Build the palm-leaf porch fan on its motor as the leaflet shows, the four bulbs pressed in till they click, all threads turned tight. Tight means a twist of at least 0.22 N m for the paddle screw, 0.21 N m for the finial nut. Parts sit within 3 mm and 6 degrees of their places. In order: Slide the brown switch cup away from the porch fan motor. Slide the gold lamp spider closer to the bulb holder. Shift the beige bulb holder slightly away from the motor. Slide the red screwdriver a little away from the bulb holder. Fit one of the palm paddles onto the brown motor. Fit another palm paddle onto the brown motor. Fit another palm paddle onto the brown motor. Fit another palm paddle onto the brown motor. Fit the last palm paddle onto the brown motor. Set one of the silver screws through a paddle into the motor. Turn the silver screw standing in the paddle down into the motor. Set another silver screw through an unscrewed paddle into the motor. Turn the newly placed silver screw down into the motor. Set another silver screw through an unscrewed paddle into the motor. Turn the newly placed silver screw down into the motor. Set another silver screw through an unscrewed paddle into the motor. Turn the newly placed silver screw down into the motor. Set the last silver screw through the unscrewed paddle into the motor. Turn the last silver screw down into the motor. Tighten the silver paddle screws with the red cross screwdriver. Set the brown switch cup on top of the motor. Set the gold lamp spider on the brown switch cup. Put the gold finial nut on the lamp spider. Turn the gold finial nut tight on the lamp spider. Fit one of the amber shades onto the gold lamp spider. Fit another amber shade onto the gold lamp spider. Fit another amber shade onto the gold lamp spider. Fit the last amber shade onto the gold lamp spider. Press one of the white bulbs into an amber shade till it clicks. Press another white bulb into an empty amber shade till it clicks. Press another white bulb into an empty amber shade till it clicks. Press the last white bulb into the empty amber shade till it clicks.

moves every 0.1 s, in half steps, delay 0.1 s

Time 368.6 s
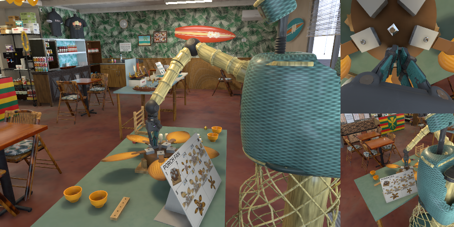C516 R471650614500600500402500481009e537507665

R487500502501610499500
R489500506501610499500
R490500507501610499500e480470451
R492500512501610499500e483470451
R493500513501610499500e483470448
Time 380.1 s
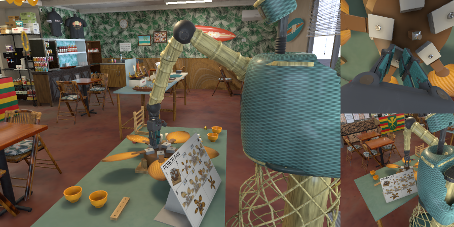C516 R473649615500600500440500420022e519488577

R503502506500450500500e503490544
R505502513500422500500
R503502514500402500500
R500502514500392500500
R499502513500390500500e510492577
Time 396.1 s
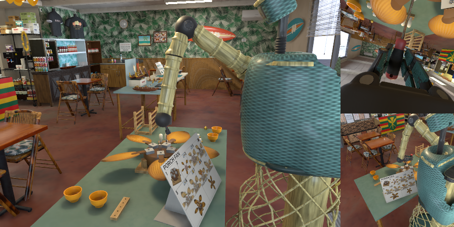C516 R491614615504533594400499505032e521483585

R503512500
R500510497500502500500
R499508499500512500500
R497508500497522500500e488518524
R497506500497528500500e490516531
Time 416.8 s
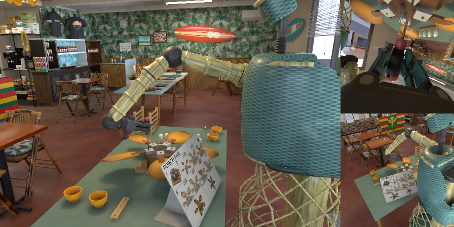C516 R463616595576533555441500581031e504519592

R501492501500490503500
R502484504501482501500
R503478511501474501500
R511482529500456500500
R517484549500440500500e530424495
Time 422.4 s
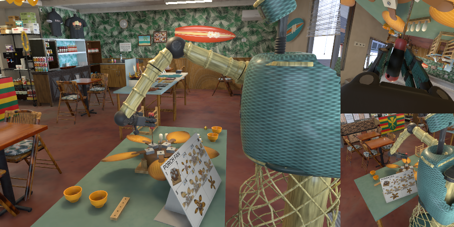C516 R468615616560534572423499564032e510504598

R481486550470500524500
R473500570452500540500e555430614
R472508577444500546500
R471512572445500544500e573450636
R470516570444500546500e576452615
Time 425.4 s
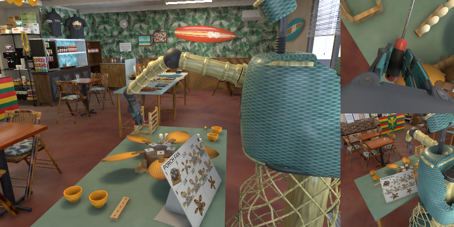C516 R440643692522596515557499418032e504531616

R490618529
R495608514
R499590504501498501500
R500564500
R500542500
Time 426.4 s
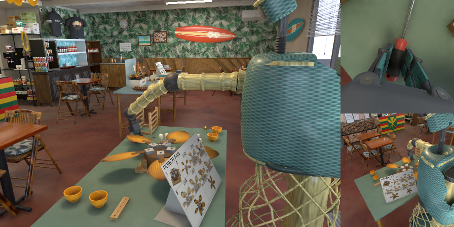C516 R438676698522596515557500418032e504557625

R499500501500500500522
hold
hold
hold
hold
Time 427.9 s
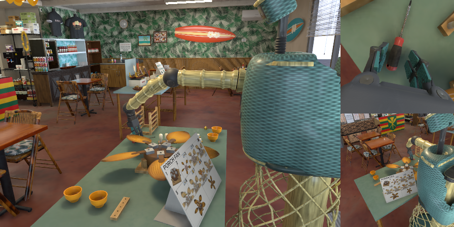C516 R436664697522596515557500418054e504548622

R499394499
R501380496
R500374497
R500376500
R499384501
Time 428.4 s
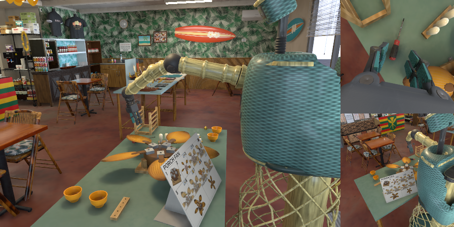C516 R436632697521597515557500418054e506525618

R500400500
R500426500
R500454500
R500480500
hold
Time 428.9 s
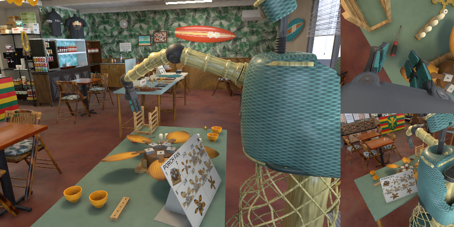C516 R436615697522596515557500418054e509515616

hold
hold
B500500499
B500500490
B500500473
R504500504 B500500456
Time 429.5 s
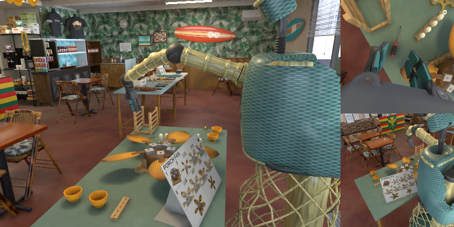C516 R439615700522596515555500417054e512515621

R507500507 B500500445
R506498505 B500500440
B500500444
B500500455
R497498494 B500500471
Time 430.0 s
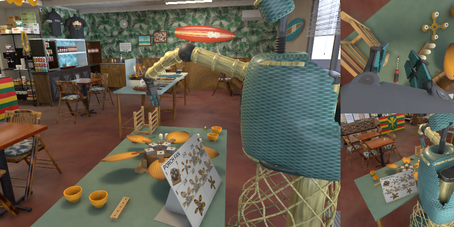C516 R479615737525596510537500407054e533515644

R494498495
R493500493
R494500495
hold
hold
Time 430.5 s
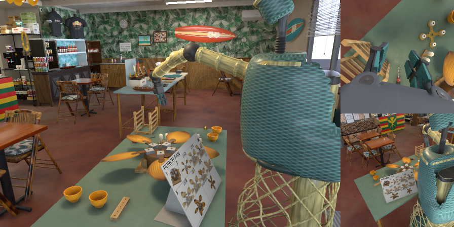C516 R485615741525596509534500406054e535515645

hold
hold
hold
hold
hold
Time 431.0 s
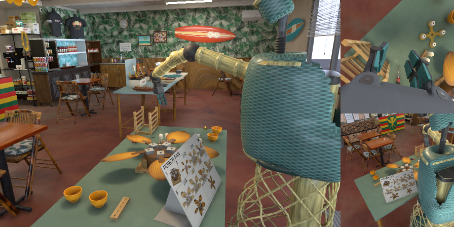C516 R485615741525596509534500406054e535515645

R505478488500498500526
R512458470499494501500
R526458437499490504500
R542476405499484504500
R547498388499482504500
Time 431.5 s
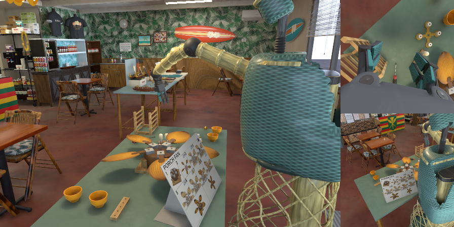C516 R489609732522597510540500408080e537499633

R550514385496484504500
R550524388496484504500
R551526386496482504500
R551526384496482504500
R548524384494482503500
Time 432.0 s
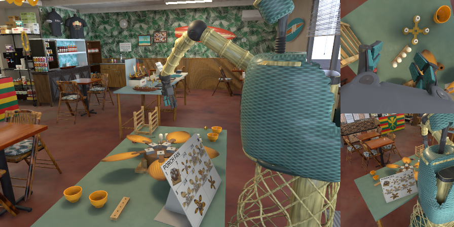C516 R503614702515598511555501416080e542480613

R548526387493482504500
R550528388493480504500
R550526388493480504500
R548526387494482503500
R548528387494482503500
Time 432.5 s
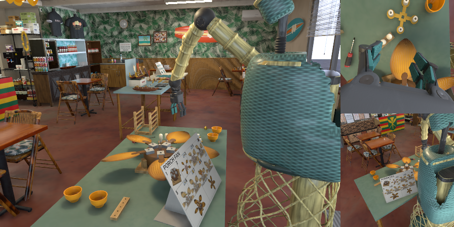C516 R516621671509599509569501428080e550467603

R547532388493482504500
R547538391493482504500
R547546394493482504500
R545558399492480503500
R539572408492478503500
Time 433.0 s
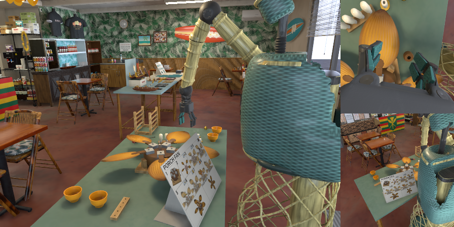C516 R529632641503600506581501441080e554464604

R533588421492478503500
R527600435492478503500
R518604457492484503500
R509598476494490503500
R505574488
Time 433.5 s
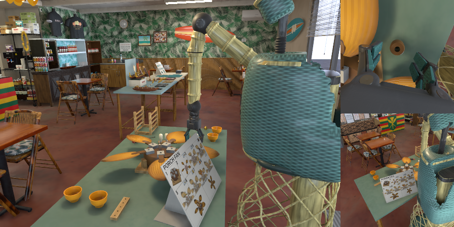C516 R537658623500600500590500457080e542483622

R501544496
R501518499
hold
hold
hold
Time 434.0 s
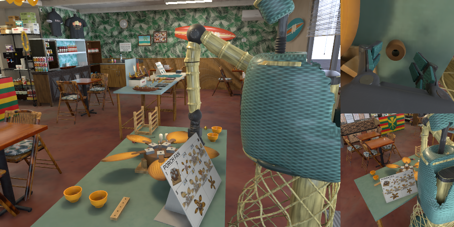C516 R537667623500600500591500458080e539489626

R496512502
R492526503
R492530503
R497524500
R501514499
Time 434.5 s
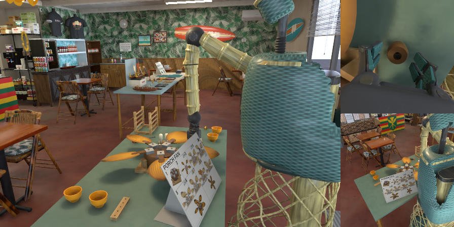C516 R536672623500600500591500458080e537495627

hold
hold
R500498500500500500460
R500500500500500500460
R500500500500500500460
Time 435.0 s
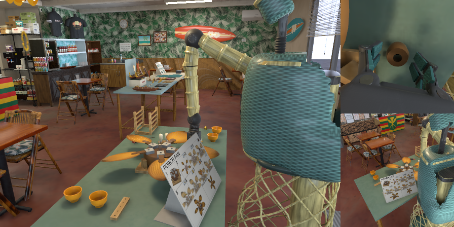C516 R536673623500600500591500458072e536495628

R500500500500500500460
R500498500500500500490
R500498500500500500490
R500500500500500500490
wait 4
R499482499
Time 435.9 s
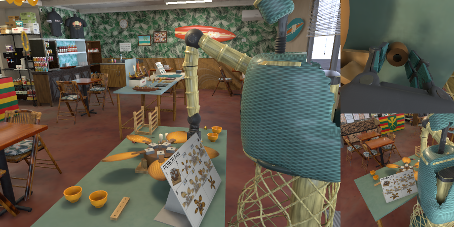C516 R536673623500600500591500458055e536495628

R499460499500498500500
R500434500500494500500
R501412499501488499500
R499396499501476499500
R496384499500464500500
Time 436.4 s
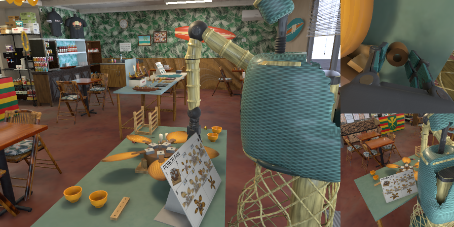C516 R536657623500600500593500464055e546476618

R486382495500456500500
R476386491499448499500e577408449
R456396483499440499500e571426459
R434408477500436500500e558446467
R414432469500434500500
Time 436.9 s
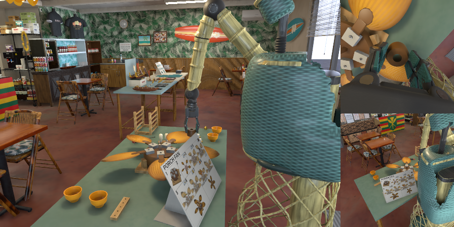C516 R529626620500600500599500512055e565454605

R398456462500436500500
R391484458500442500500
R388504459499448501500
R390520457499456501500
R394530458499464501500
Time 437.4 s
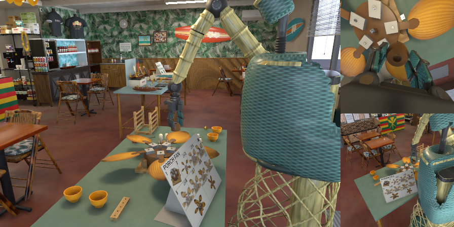C516 R500619610500600500578499563055e558459603

R412540465499472501500
R433546473499480501500
R463542484500490503500
R488532495
R500516500
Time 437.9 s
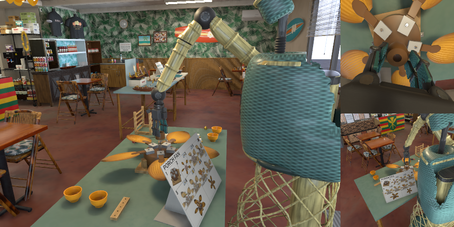C516 R482630603500600500564500577055e546471602

R501504501
hold
hold
R500514500499500499500
R500528503
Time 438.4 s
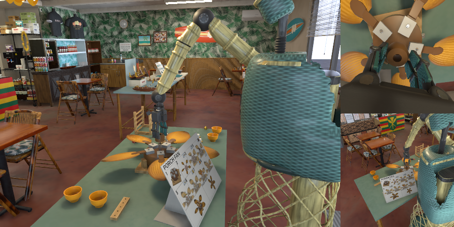C516 R482631603500600500564500577055e545473602

R499532504
R499530501
R501530499
R503532497
R500536500
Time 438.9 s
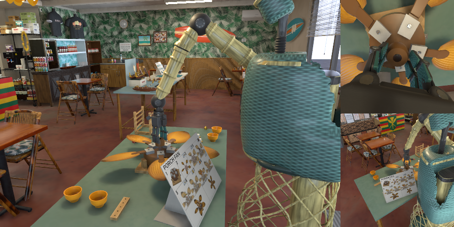C516 R482640603500600500564500577055e540479603

R500542500
R501534499
R501522499
R500510500
R500504500
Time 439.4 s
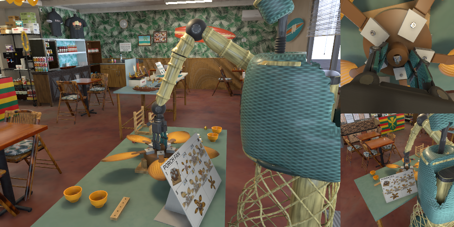C516 R482649603500600500564500577055e536484603

hold
hold
R500502500
R501500499500500500517
hold
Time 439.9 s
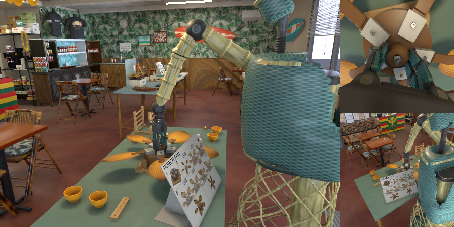C516 R482649603500600500564500577055e536484602

hold
R500498500
hold
hold
R500478500
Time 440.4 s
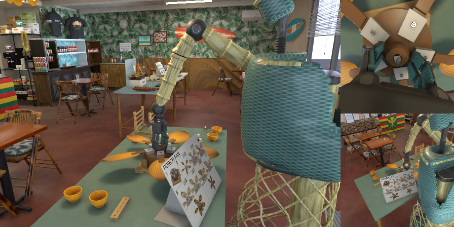C516 R482649603500600500564500577072e536484602

R502454504
R509438525e538454527
R522438550500500500474
R534456581
R542474602
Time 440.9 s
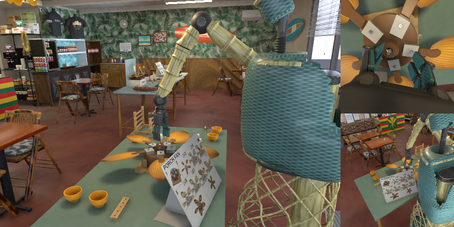C516 R486635614500600500564500577058e546473611

R548490613500502500500
R548498613
R549502612
R546502612
R546504612501502499500
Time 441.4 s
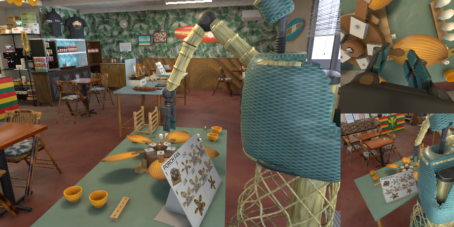C516 R500634645500600499565501576046e556471633

R548504613
R546504612500502500500e545510581
R546504612e548512580
R548506613e546514573
R546508612503502500500e546516568
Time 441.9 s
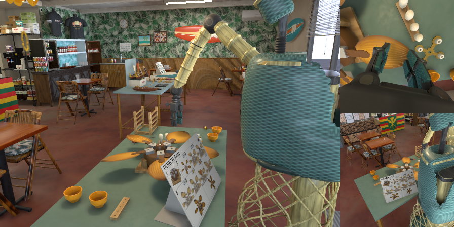C516 R513635676500600499566501575046e569474655

R546514612
R546522609501502499500
R545538605
R540554598
R534574584501502501500
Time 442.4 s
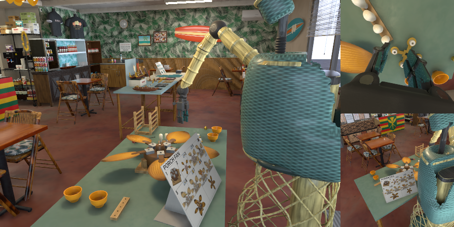C516 R525644705500600499567500574046e580485675

R528590567
R518596542
R509594522501502499500
R502570507
R499542499501500501500
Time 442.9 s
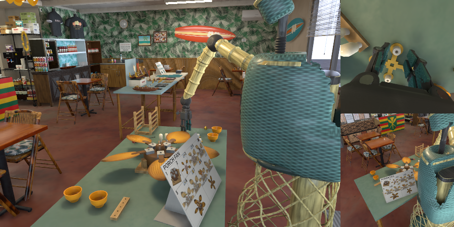C516 R530668717501600499568500573046e576504685

R501518496
hold
hold
hold
hold
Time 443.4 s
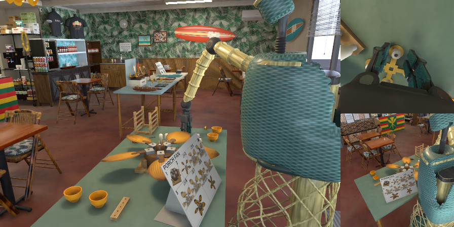C516 R530670717500600499568500573046e576506686

hold
R500496497
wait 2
R499500499
hold
R500502497
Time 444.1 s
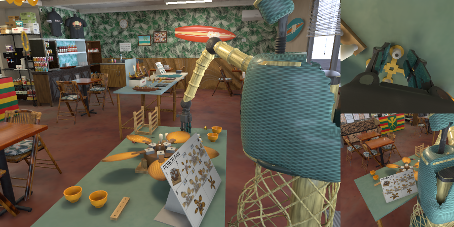C516 R530670716500600499568500573046e576506685

R501512496
R503524494501498501500
R503530497
R501526499
R501514499
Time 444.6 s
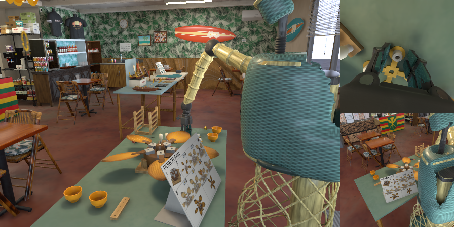C516 R530676716499600500568500574046e574510686

R500504497
hold
R500498500501500499460
R500498500501500499460
R500500500500500500460
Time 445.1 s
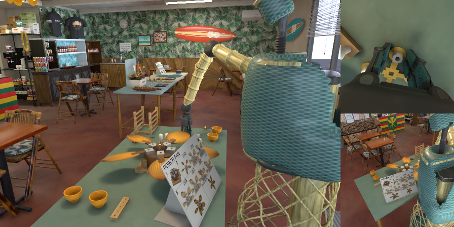C516 R530677716500600501568500574025e572511686

R500500500500500500475
hold
hold
hold
R500480497
R500458497e520468499
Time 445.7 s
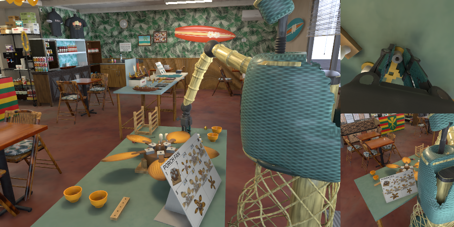C516 R530676716500600501568500574023e573510685

R499428499e531448496
R501404499499498499500e536430487
R499386499499494499500
R496378493499492499500
R490376485499490499500
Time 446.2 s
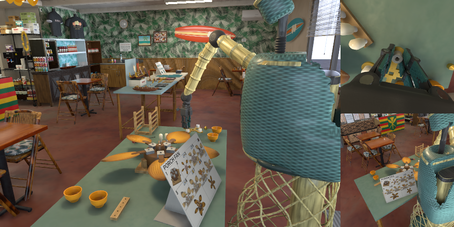C516 R530650715499600500565500576023e583490681

R485380472499488499500
R473390456499486499500
R462398438500486497500
R453418421500486497500
R446440408499484499500e487462452
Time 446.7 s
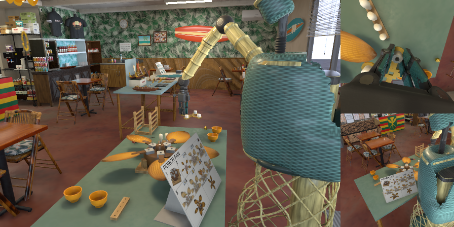C516 R522622701500600501555500584023e588470668

R440464400499486499500e474476454
R438482396499488499500
R435494393499488499500
R437502392499488499500
R438506393497488500500
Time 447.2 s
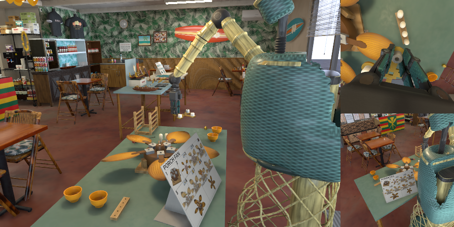C516 R505617673501600501544499590023e577466653

R438508393497488500500
R437508395499490499500
R437506392500490500500
R437506392500490500500e450514448
R438506393499488499500e452518452
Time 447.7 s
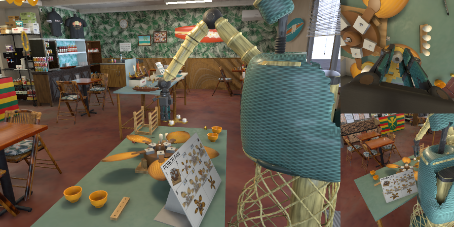C516 R488620644501600501535499594023e561468636

R438508396497490500500e453520448
R437512395499490501500e451522444
R438518396500490500500
R440526400500490500500
R453546418499492499500
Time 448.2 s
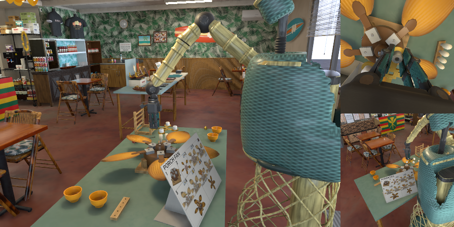C516 R471624616502600500526499597023e547476620

R465560440497494500500
R482554469
R494536492
R501516501
hold
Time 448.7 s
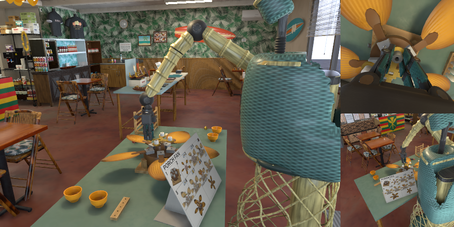C516 R466636607501600499523500597023e539485615

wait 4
R501498501
hold
hold
hold
R503510500500500497500
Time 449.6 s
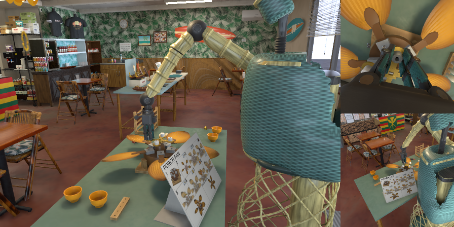C516 R466636607501600499523500597023e539485616

R501520501
R500522500
R500516500
R501512499
R501508499
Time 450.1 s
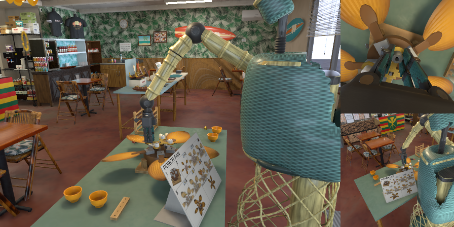C516 R466641608502600499523500597023e537488616

R500504500
hold
hold
R500504500501500501500
R500508500502498504500
